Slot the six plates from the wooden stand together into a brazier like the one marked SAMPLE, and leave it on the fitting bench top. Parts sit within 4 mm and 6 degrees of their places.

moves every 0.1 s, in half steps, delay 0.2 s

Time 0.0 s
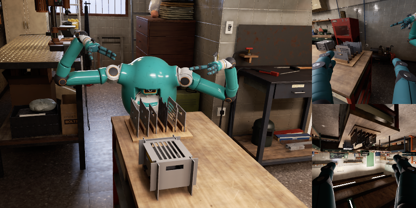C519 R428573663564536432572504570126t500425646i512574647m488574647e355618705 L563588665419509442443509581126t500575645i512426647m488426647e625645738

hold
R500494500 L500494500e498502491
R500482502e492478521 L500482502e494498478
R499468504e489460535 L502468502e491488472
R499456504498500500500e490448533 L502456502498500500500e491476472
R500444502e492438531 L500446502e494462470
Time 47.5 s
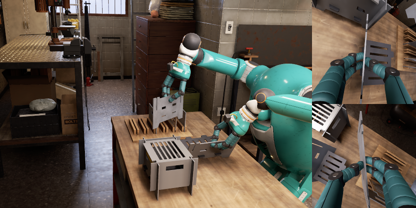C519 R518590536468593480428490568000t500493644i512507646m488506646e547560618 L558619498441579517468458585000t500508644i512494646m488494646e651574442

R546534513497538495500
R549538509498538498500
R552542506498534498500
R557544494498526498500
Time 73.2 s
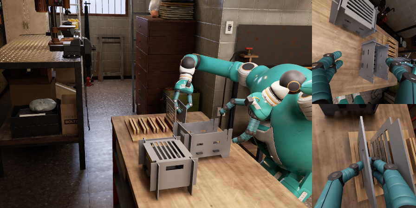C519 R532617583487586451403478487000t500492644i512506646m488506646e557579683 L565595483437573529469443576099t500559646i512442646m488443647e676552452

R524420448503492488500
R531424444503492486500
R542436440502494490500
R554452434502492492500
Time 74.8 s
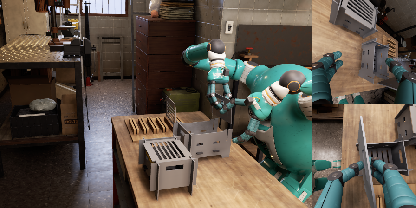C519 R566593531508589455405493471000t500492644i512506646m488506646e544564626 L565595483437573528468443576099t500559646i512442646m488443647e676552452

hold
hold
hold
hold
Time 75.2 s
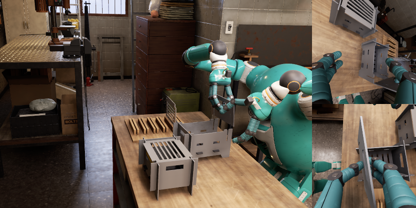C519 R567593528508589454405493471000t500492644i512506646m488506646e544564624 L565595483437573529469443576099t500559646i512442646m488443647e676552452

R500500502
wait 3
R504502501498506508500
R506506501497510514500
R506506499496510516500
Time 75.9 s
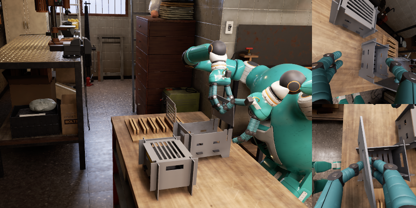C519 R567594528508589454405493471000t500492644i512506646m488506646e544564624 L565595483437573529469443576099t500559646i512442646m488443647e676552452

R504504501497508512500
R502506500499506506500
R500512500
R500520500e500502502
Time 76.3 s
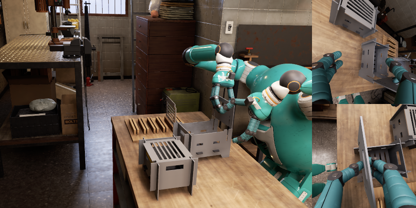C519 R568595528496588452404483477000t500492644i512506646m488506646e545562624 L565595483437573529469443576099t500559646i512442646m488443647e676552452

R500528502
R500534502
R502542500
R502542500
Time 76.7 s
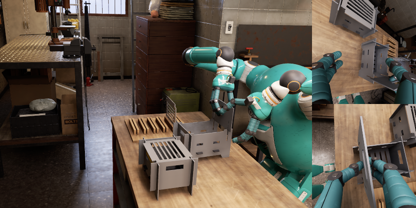C519 R568600528495588452404483479000t500492644i512506646m488506646e545563625 L565595483437573529469443576099t500559646i512442646m488443647e676552452

R502536500
R500528500
R500526500
R502538500
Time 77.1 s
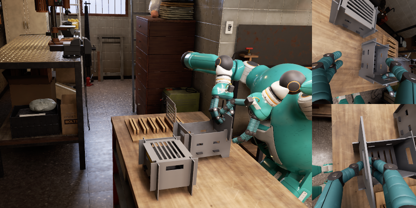C519 R568608528495588452404483479000t500492644i512506646m488506646e544568625 L565595483437573529469443576099t500559646i512442646m488443647e676552452

R502554500t500527483i500477487
R502552500
R502536500
R502518500
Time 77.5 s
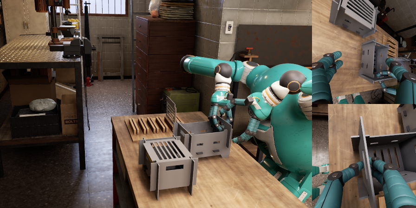C519 R568617528495588452404483479000t500492644i512506646m488506646e543573625 L565595483437573529469443576099t500559646i512442646m488443647e676552452

hold
hold
hold
Rt500514493i500488494m500488495
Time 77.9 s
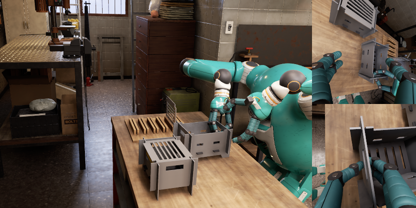C519 R568622528495588452404482479000t500492644i512506646m488506646e542576625 L565595483437573529469443576099t500559646i512442646m488443647e676552452

Rt500501500i500499500m500499500
R502502500t500499500i500501500m500501500
Rt500497500i500502500m500502500
R500500500t500496499i500503499m500503499
Rt500493500i500508499m500507499
R500496500t500494501i500508500m500507500
R500494502i500505501
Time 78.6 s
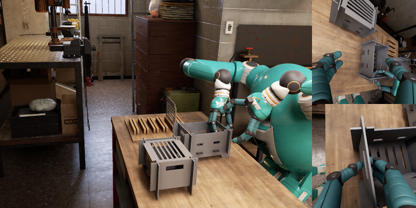C519 R568622528495588452404483479003t500489644i512509646m488510646e542576625 L565595483437573529469443576099t500559646i512442646m488443647e676552452

R495478511t500498501
R493460521
R491446529
R487440532
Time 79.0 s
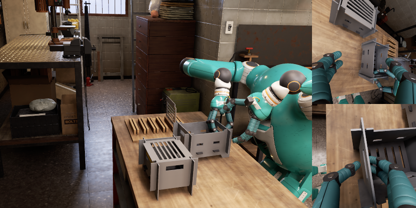C519 R567620529495588452404483479015t500483645i512516647m488516646e542575626 L565595483437573529469443576099t500559646i512442646m488443647e676552452

R475440539504500501500
R463444547510500500500
R446452557517500498500
R432462564521500497500
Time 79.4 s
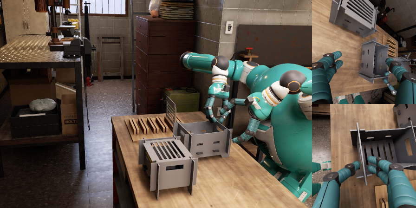C519 R564608536494588453404482478016t500483645i512516647m488516646e543568633 L565595483437573529469443576099t500559646i512442646m488443647e676552452

R423468569525500498500
R423472569525500498500
R425480569525500498500e507480522
R427488567525502498500e506484518
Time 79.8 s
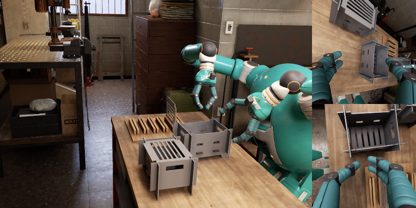C519 R551599550496594466404487476016t500483645i512516647m488516646e544563641 L565595483437573529469443576099t500559646i512442646m488443647e676552452

R428498566523502497500e504490511
R430506564523500499500
R432508563523500499500
R436508557521500499500
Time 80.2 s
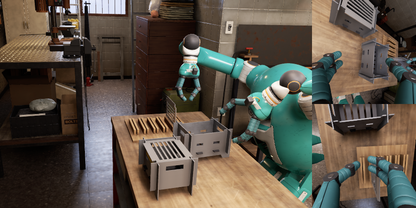C519 R535596565498598482403494475016t500483645i512516647m488516646e545560646 L565595483437573529469443576099t500559646i512442646m488443647e676552452

R449510546516500500500
R464508533512500501500e502490500
R482504516508502500500e504486501
R495500505
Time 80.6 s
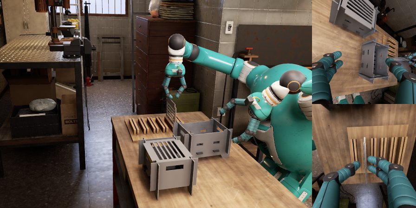C519 R522598577500600497403499474016t500483645i512516647m488516646e545561646 L565595483437573528469443576099t500559646i512442646m488443647e676552452

R500500500
hold
R500504500
R502516500498500502500
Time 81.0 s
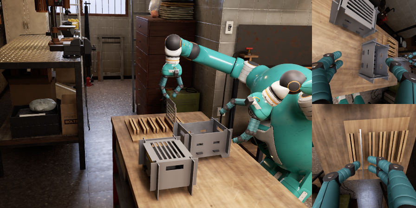C519 R519598579500600500403500475016t500483645i512516647m488516646e546559646 L565595483437573529469443576099t500559646i512442646m488443647e676552452

R503528503497500503500
R503534503
R502532500
R500520500
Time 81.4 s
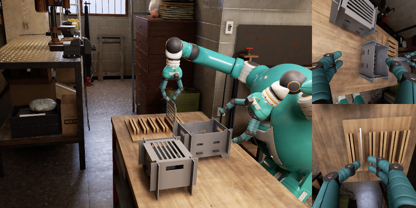C519 R520602580498600499403498475016t500483645i512516647m488516646e545560648 L565595483437573529469443576099t500559646i512442646m488443647e676552452

hold
hold
Rt500503500i500495499m500497500
Rt500504500m500496500
Rt500504500i500495500
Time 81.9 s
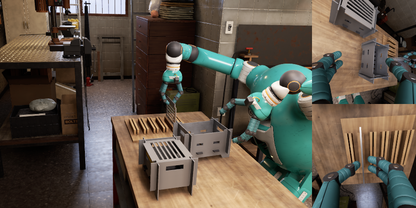C519 R520606580498600499403498475016t500483645i512516647m488516646e545562649 L565595483437573529469443576099t500559646i512442646m488443647e676552452

Rt500504500i500496500m500496500
Rt500504500i500496500m500496500
Rt500499500i500495500m500496500
Rt500499500i500495500m500496500
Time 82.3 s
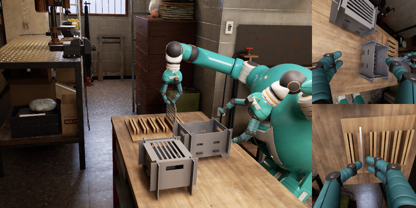C519 R520606580498600499403498475007t500487645i512511647m488512646e545562649 L565595483437573529469443576099t500559646i512442646m488443647e676552452

Ri500496500m500496500
Rm500496500
Rt500506498i500496498m500497499
Rt500518491i500487493m500489494
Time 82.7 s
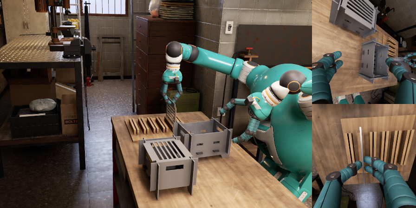C519 R520606580498600499403498475002t500487645i512506647m488508646e545562649 L565595483437573529469443576099t500559646i512442646m488443647e676552452

Rt500528484i500479488m500481489
Rt500528482i500477487m500480488
Rt500528483i500477487m500479488
hold
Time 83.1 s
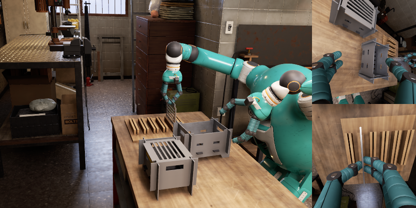C519 R520606580498600499403498475000t500491644i512504646m488505645e545562649 L565595483437573529469443576099t500559646i512442646m488443647e676552452

Ri500476486
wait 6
R500476498
R500456498
R501448496495506493500
R502454492493514486500
R500464490490520479500
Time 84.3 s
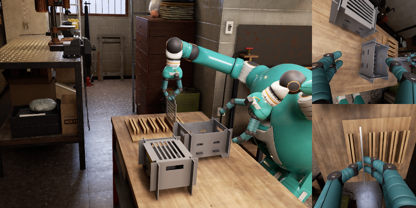C519 R520600579499600499403499475000t500491644i512504646m488505645e545560648 L565595483437573529469443576099t500559646i512442646m488443647e676552452

R501472488487522476500
R502478490487522476500
R505478489487524476500
R505480489487524475500
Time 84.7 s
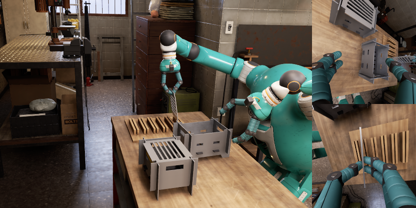C519 R520593577513599490401512489000t500491644i512504646m488505645e545559646 L565595483437573529469443576099t500559646i512442646m488443647e676552452

R503480488485524474500
R503480488485524476500
R505480487487524476500
R507482485487524475500
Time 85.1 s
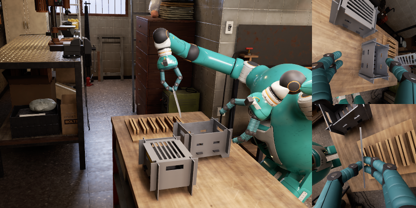C519 R521589574528593476405530504000t500491644i512504646m488505645e545561645 L565595483437573529469443576099t500559646i512442646m488443647e676552452

R510486482487522476500
R513492478485522476500
R516496475485524474500
R519498471487524475500e500518518
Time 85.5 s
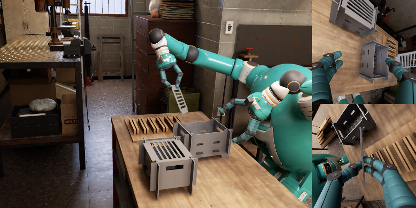C519 R523585570539584462413547517000t500491644i512504646m488505645e544563646 L565595483437573529469443576099t500559646i512442646m488443647e676552452

R522500468487524476500e501518523
R524502468485524476500e500524527
R524504468485524474500e500530527
R522504468485522474500e501526523 Le501492504
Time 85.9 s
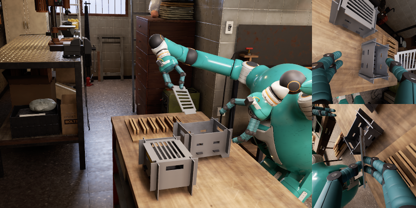C519 R528585563545572447427564526000t500491644i512504646m488505645e544567650 L565595483437573529469443576099t500559646i512442646m488443647e676552452

R522504466485522476500
R524504467485524476500
R524504468485524476500
R524504467485524476500
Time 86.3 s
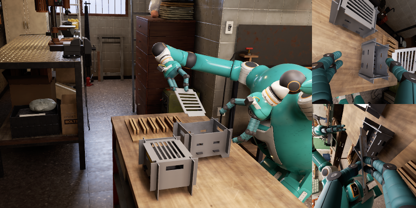C519 R533586556546558433445578530000t500491644i512504646m488504645e544572655 L565595483437573529469443576099t500559646i512442646m488443647e676551453

R525506463485522474500
R524512456485522474500
R523518452485524476500
R524522448487524476500
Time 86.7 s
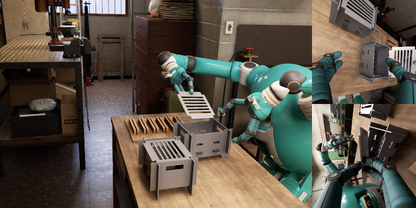C519 R538587548543542420466590529000t500490644i512504646m488504645e545578659 L565595483437573529469443576099t500559646i512442646m488443647e676551453

R522524448487522476500
R516520458488516483500
R511514472491512488500
R506506485m500480489
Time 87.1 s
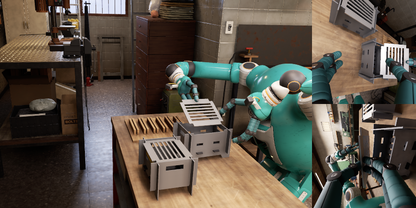C519 R542592536535528410487596525000t500490645i512504646m488504645e545585659 L565595483437573529469443576099t500559646i512442646m488443647e676551453

hold
hold
hold
hold
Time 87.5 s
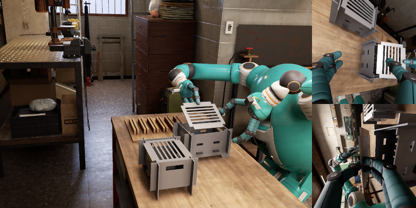C519 R543593533532524408491597523000t500490645i512504646m488504645e544588658 L565595483437573529469443576099t500559646i512442646m488443647e676551453

R504516499499502496500
R509530498501506494500
R508536500501504494500
R501530504e503512507
R497536512
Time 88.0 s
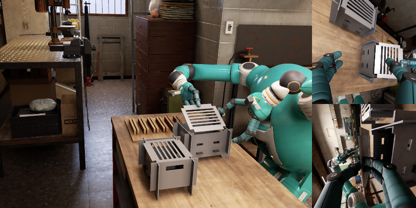C519 R544596533531524408494597524000t500490645i512504646m488504645e545589659 L565595483437573529469443576099t500559646i512442646m488443647e676551453

R494540517
R496538518
R495534513
R496528507
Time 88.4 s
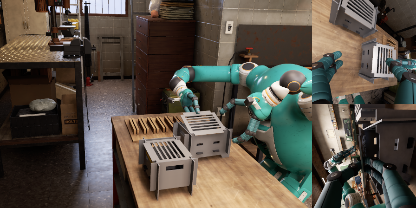C519 R544604535531524408495597523000t500490645i512504645m488504645e546593661 L565595483437573529469443576099t500559646i512442646m488443647e676551453

R499520504
R500510502
hold
hold
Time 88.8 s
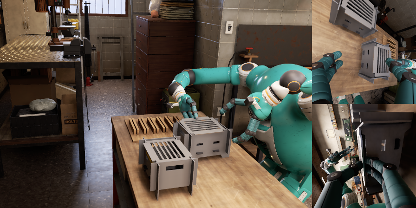C519 R543610537531524408495597523000t500491644i512504646m488505645e547598662 L565595483437573529469443576099t500559646i512442646m488443647e676551453

Rt500521488i500481490m500484492
Rt500507497i500493497m500494498
Rt500499500i500501500m500501500
Rt500498500i500502500m500502500
Rt500498500i500504500m500504500
Rt500497500i500505500m500505500
Rt500494500i500511501m500510501
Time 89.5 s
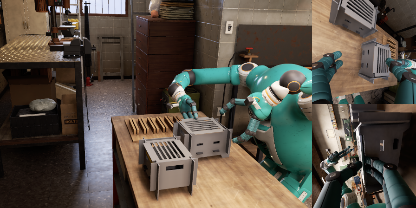C519 R543610537531524408495597523001t500488645i512505646m488506646e547598663 L565595483437573529469443576099t500559646i512442646m488443647e676551453

Rt500493500i500510501m500509501
Rt500496501i500506501m500505501
Rt500501500i500502500
R500500502t500502500
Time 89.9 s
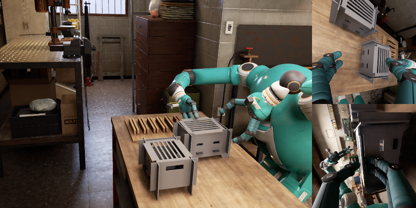C519 R543611537531524408495597523016t500481645i512515647m488515646e547598662 L565595483437573529469443576099t500559646i512442646m488443647e676551453

R493496511
R489492522
R489484522
R493478515
R498478500
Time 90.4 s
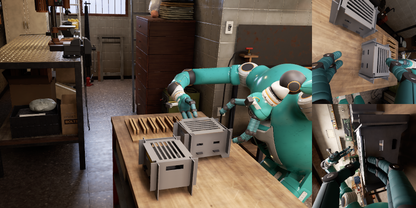C519 R542610539531524408495597523016t500483645i512516647m488516647e547598664 L565595483437573529469443576099t500559646i512442646m488443647e676551453

R502486490
R503494486
R505500487
R504506491
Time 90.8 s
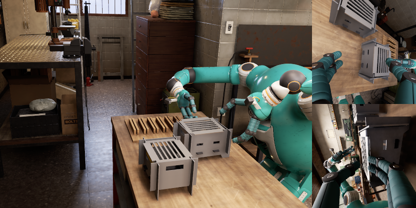C519 R541606540531524408495597523016t500483645i512516647m488516647e547596665 L565595483437573529469443576099t500559646i512442646m488443647e676551453

R501512496
hold
R500502500
Rm500498499
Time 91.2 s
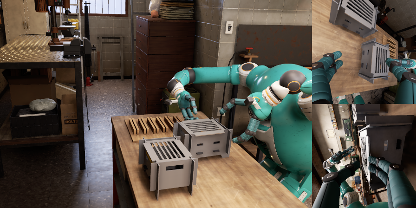C519 R542607538531524408495597523017t500483645i512517647m488517647e547596663 L565595483437573529469443576099t500559646i512442646m488443647e676551453

Ri500499500
R499500504t500495500i500504500m500503499
R494496519t500487500i500513500m500513499
R487488538502500500500t500480501i500521500m500524499
R488476555509500504500t500478500i500522500m500524500
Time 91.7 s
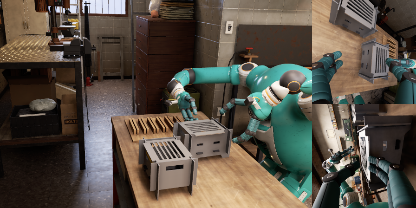C519 R542607539531524408495597523019t500482645i512517647m488518647e547597663 L565595483437573529469443576099t500559646i512442646m488443647e676551453

R488464561517500506500t500485500m500515500
R493454556527500508500m500506500
R499448551533500510500
R501444548534500512500
